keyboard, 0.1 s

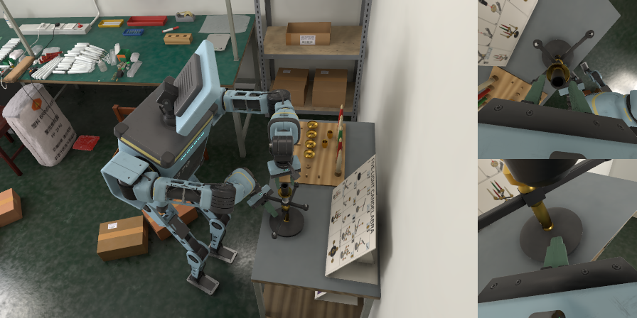R -17 1413 954, 59 54 -61, -72 1 -69, 0. L 33 1170 926, 0 100 0, -98 0 -20, 46. Base. Camera 1445, -9 73 67, 99 12 0

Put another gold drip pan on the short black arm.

L> d1 r4 w6 q1
